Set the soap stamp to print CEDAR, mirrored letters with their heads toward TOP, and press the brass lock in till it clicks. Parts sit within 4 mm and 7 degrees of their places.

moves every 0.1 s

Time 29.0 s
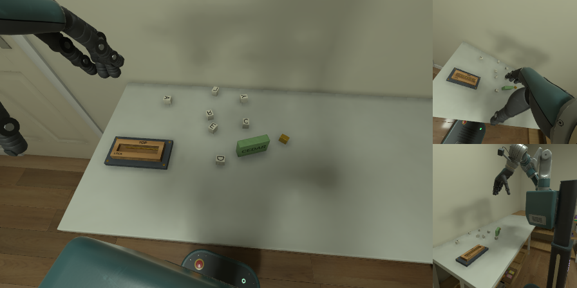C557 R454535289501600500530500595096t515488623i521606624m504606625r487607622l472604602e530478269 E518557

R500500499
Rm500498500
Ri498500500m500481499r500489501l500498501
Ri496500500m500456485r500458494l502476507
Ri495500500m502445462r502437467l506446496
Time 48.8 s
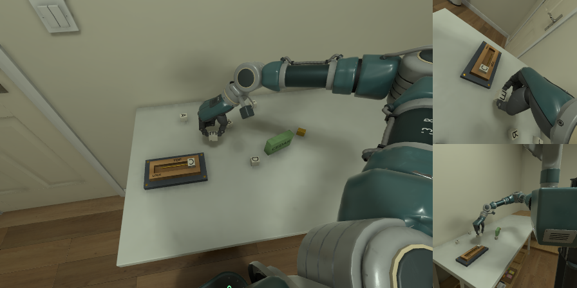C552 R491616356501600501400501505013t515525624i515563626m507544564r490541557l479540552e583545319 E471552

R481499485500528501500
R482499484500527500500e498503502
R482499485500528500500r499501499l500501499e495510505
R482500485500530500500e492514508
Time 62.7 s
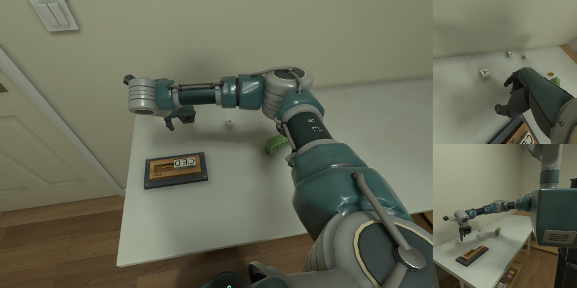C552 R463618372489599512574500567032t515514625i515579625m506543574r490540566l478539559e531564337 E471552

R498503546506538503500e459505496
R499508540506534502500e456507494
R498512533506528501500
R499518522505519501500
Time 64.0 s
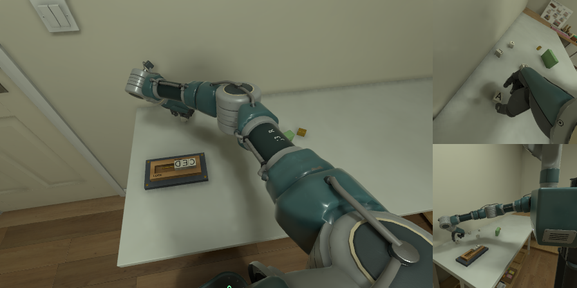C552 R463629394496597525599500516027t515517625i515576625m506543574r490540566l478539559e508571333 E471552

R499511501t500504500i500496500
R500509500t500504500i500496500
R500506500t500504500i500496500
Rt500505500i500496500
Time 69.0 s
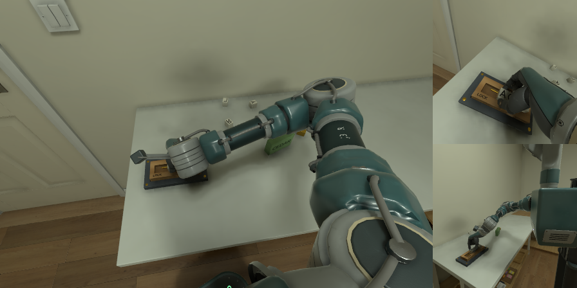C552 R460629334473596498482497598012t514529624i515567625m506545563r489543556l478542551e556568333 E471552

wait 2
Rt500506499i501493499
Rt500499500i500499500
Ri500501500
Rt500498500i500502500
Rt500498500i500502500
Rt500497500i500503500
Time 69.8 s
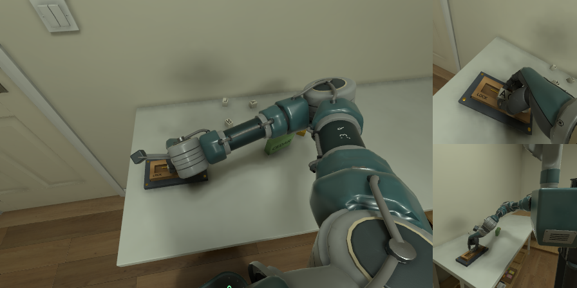C552 R460629334473596498482497598015t514527624i515569626m506545563r489543556l478542551e556568333 E471552

Rt500489500i500507499m500499504r500499504l501498502
Rt500484500i500509500m500498507l500499503
Rt500483500m500498507r500498507l501498505
Rt500485500m500500506l500499504
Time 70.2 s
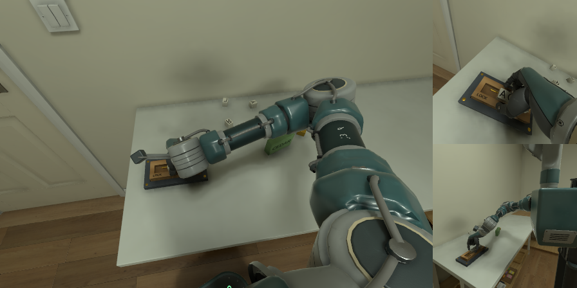C552 R460629334474596498482497598031t515515624i515578626m506543569r490541560l478540554e556568333 E471552

Rt500493500m500500505r500500504
Rt500502501r500500502l500500502
Rt500506501r500500502
Rl501500502
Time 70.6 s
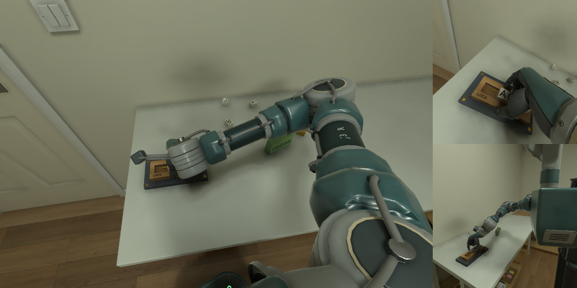C552 R460629334474596498482497598035t515511625i515579626m506543574r490541564l478540558e556568333 E471552

Rt500503500r500500502
R499499499
hold
R500498499
R501491500e501490501
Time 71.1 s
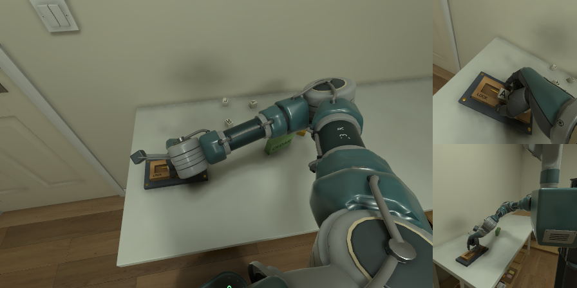C552 R460629334474596498482497598032t515514625i515579626m506543574r490541566l479539559e556568333 E471552

R503479502e507484501
R511474513500497498500
R525477528500494495500
R537485542501491494500
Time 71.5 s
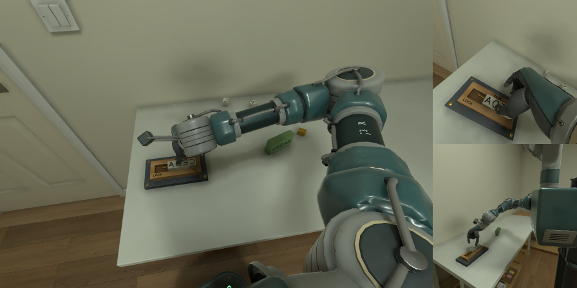C552 R465621340477597497478497597032t515514625i515579626m506543574r490541566l479539559e564561331 E471552

R543493547501490493500
R544498549501490493500e538487479
R543499549502490493500e531488481
R543499549502490493500e524489484
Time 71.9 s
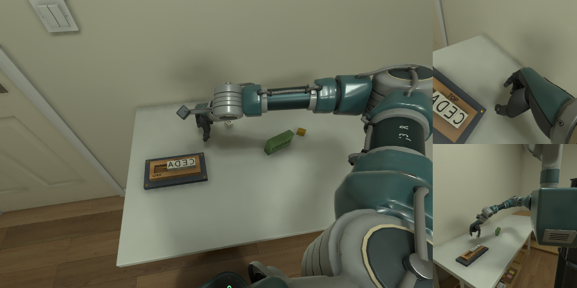C552 R483619361487599496464499593032t515514625i515579626m506543574r490541566l479539559e579555323 E471552

R544499548503490493500
R543502547503490493500
R540507544503490493500
R532514535502492495500
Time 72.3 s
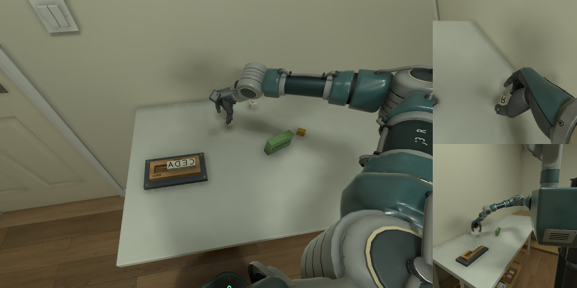C552 R503621383498600499449500586032t515514625i515579626m506543574r490541566l479539559e585553319 E471552

R520522521502495496500
R510521509
R503511502501499499500
hold
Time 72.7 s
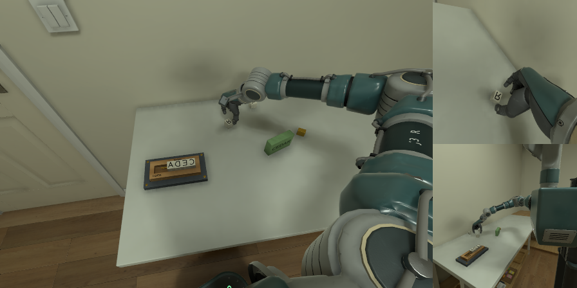C552 R507628388500600500447500585032t515514625i515579626m506543574r490541566l479539559e584555319 E471552

hold
hold
R499504498t500505500i500494500
R498508497
R498511497500499500500i500494500
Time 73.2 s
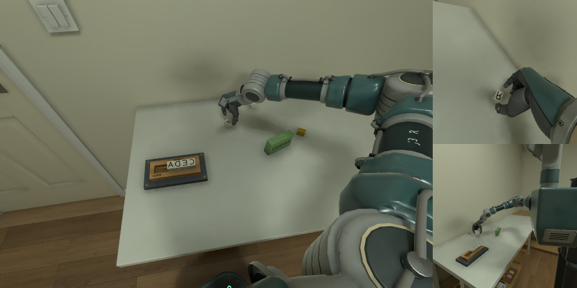C552 R506629387500600500447500585027t515517625i515575626m506543574r490541566l479539559e584555319 E471552

R499512498t500504500i500493500
R500510499t500504500i500493500
R499507499t500505500i500493500
Rt500505500i501493500
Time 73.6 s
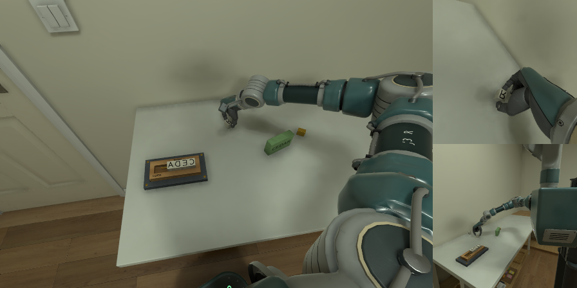C552 R506634387500600500446500584018t515522625i515567626m507543574r490541566l479539559e583557320 E471552

Rt500505500i501493500
R500499498t500505500i501493500
Rt500505499i500494498r500500499
R500497498t500510497i501490496m500500498r500500497l500500498
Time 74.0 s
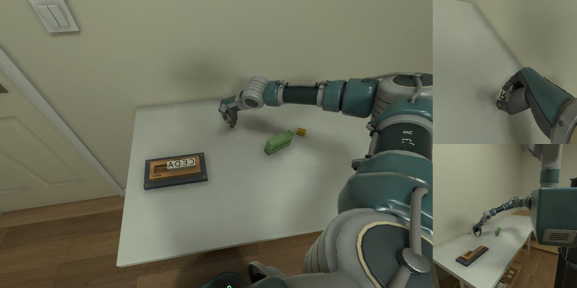C552 R506634387500600500446500584014t515524625i515563627m507543574r490541566l479539559e583557320 E471552

R499488498t501515496i502486495m500500497
R497476497500497500500i502487496m500500497r500500497l501500497
R492466492500490500500i502486496m500500497r500500497e505489497
R487464486500481500500m500500497l501501498e505488497
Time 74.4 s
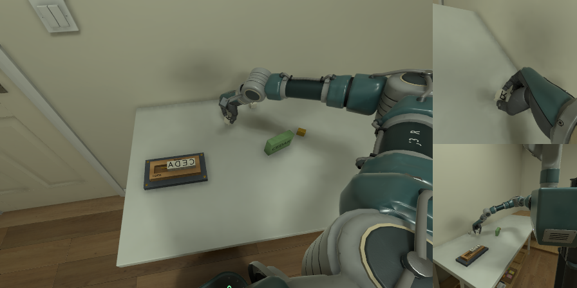C552 R506628387500600500443500582013t515525624i515563626m507544571r490541563l479540556e584554319 E471552

R478470479500470500500m500500497r500500497l501501498
R472479473500462500500
R468488470499457500500m500500497r500501497l500500498
R467495468499454500500
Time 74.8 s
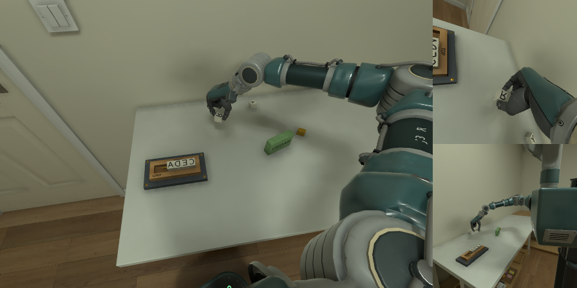C552 R496616378500600500413500550013t515525624i515562626m507544568r490541560l479540554e583552320 E471552

R467499467499453500500m500500497r500501497l500500498
R467500466500453501500e473505518
R467500466500453501500m500501498r500501498l500501498
R467499467500453500500
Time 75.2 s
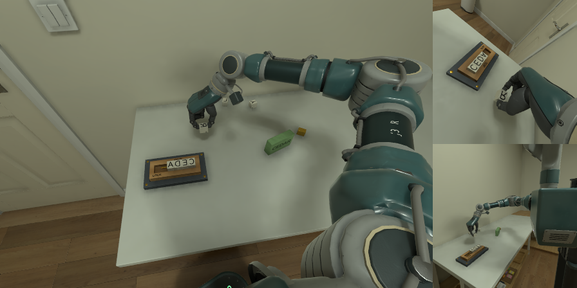C552 R483616364500600500401500485014t515525624i515562626m507544565r490542557l479541552e572554327 E471552

R466500467499454500500
R466500467499454500500
R467500467500454500500e446505517
R467499467500454500500e445502513
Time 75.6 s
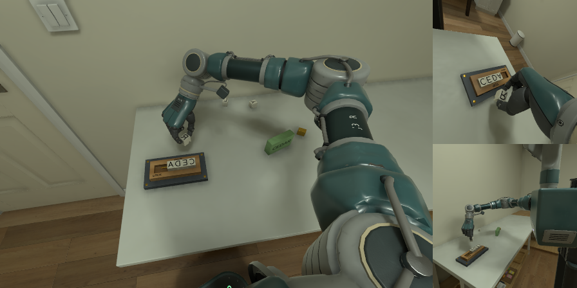C552 R468616349500600500438500421014t515525624i515562626m507545564r490542556l478541551e552557335 E471552

R468501468500454500500e440503510
R469503469499456500500e439503506
R473507472499461500500
R478511477500468500500
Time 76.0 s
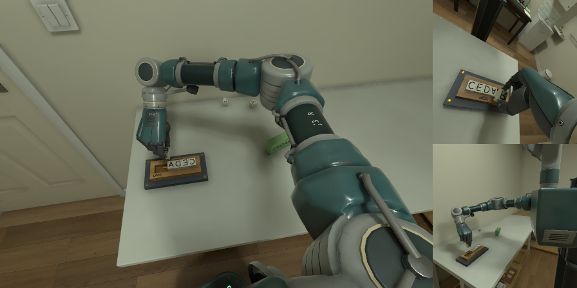C552 R456617337500600500497500400014t515525624i515562626m507545564r490542556l478541551e529558338 E471552

R487517485500480500500
R493519492500490500500
R498513497500496500500
R499505498
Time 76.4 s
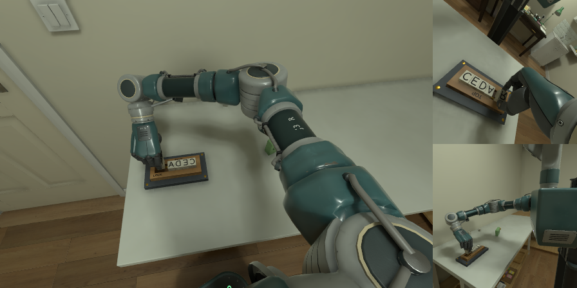C552 R452624333500600499517499401014t515525624i515562626m507545564r490542556l478541551e521562337 E471552

hold
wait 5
R499500499
Rt502515497i502487496m500500499r500501499
hold
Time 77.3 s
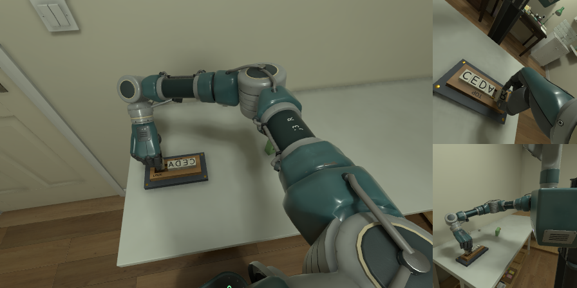C552 R451624333500600500517500401014t515525624i515562626m507545564r490542556l478541551e520562337 E471552

hold
R503499498497501500500
R506499499493502500500
R506500500492503500500
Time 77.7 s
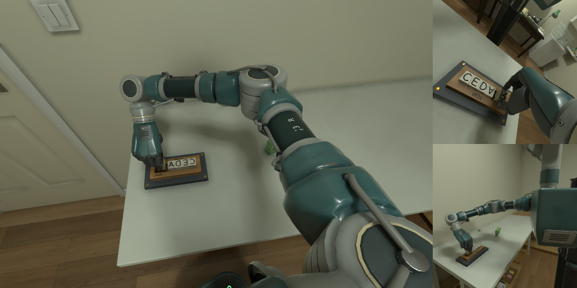C552 R453624333500600495516495401014t515525625i515563626m507545563r490543556l478541551e521563337 E471552

R504502499493502500500
R502503499495501500500
R500504499497500499500
R500503501e495500499
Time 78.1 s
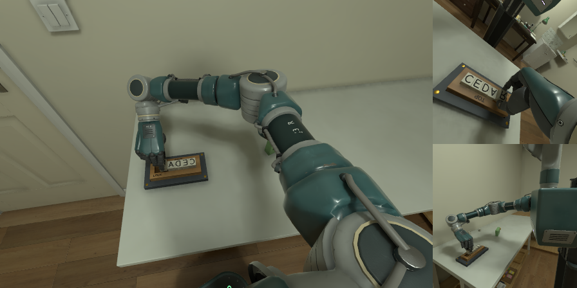C552 R454625333500599488514488402014t516525625i515563626m507545563r490543556l478541551e521566336 E471552

R500502501500500500500e496498500
R500501500503500501500
R500503497506500501500
R500504495509500501500
